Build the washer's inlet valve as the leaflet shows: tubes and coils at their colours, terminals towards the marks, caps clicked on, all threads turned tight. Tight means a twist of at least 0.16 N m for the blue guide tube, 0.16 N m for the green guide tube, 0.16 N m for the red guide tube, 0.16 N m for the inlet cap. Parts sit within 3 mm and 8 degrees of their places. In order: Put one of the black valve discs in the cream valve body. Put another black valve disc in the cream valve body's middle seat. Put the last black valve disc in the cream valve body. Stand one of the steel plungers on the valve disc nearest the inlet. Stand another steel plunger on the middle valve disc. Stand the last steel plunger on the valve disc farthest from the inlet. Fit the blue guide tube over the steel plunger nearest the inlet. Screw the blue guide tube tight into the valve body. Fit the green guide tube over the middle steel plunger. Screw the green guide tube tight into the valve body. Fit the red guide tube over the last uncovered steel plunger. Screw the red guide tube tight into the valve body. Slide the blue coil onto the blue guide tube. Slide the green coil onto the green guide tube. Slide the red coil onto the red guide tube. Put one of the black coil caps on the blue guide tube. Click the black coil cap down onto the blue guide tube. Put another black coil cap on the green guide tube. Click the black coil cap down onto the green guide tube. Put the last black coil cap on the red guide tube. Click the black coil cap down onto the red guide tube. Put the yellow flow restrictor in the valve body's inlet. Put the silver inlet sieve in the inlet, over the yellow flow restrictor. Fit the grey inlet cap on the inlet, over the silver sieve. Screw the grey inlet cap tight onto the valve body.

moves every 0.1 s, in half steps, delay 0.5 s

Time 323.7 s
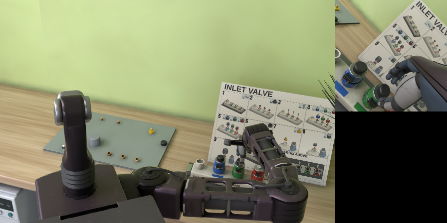C531 R567691505498600509513491599034t512515604i520561605m505561606r492534552l482534547e570649411

Rt500505500i500495500m500494500l501499501
hold
R497500500500502500500i500495500m500494500
Rt500504500i500495500m500494499
Rt500504500i500495500m500494499
R497498500i500495500m500494500
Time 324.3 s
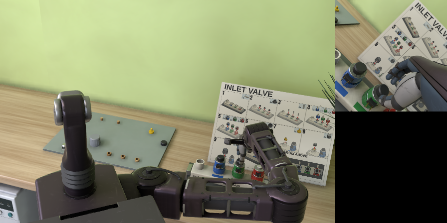C531 R567690504498600509513491599030t513518604i520561605m505561606r492534555l481534549e570649411

Rt500504500i500495500m500495500
R497502500t500504500i500495500m500495500
R497508500t500504500i500494500m500495500
R497510500t500504500i500494500m500495500
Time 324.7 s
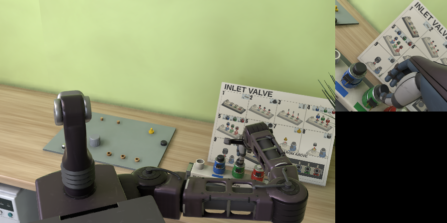C531 R567690504498600509514491599019t513523604i520555605m505554606r492534555l482533550e570649410

R497510500t499505500i500494500
R497514500500502500500i499499499
R497516500t500505498i499496498m500499499
R499516502t501508497i498494498m500497498r500500499l500500499
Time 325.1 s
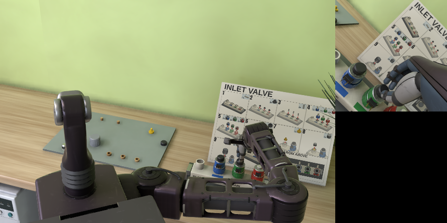C531 R567690504498600509514491599008t513527604i520549606m505547605r492534555l482533550e570649410

Rr500500498
R500508503l500500498
R500502503m500499500r500501498
R500496503
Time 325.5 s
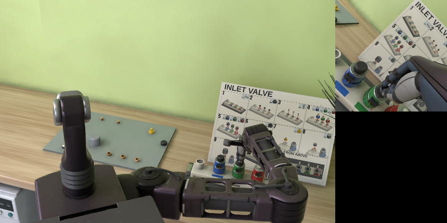C531 R567691504498599510514490599000t512530605i521544606m505542605r492534555l482533550e570649410

R499492502
hold
Rt501506498m500498499
Rt501507498i499497499m500497499r500500499l500501499
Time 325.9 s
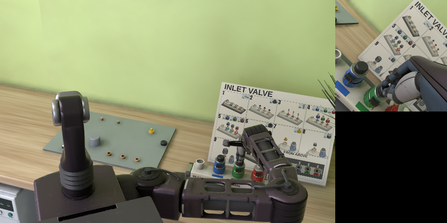C531 R566691504498599510515490598000t512532604i521545606m505540604r492534554l482533549e570649410

Rt501508497i499496498
Rt501508497
Rt500502499i500502500m500503500r500500501
Rt500491501i502513501m501514501r500500502l500500501
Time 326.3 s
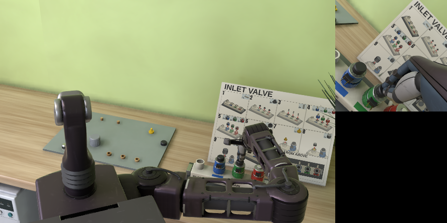C531 R567690504498600509515491599000t513533604i519541605m505540604r492534553l482533548e570649410

Rt500483501i501517501m501517501
Rt500483501i501517500m500518501r500500502
R499498502500502500500i499512499r500500502l500500501
Ri499506500m499506500l500500501
